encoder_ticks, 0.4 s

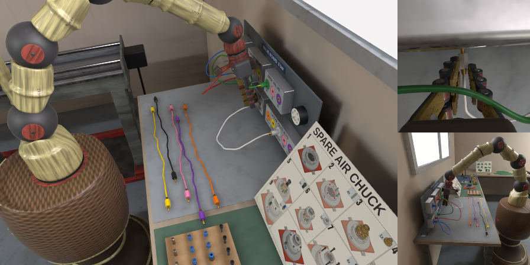R joints 0 24 25 78 -16 44 23, 728 -54 861, 19 -20 -96, -22 -96 15, 13. Torso joints 89. Base. Camera 256 -801 1506, 24 71 -66, 91 -40 -9
2049,2316,2334,2931,1861,2545,2306,13,89,0,0,2048

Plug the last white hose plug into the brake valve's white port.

2069,2326,2327,2916,1923,2515,2245,0,89,0,0,2048
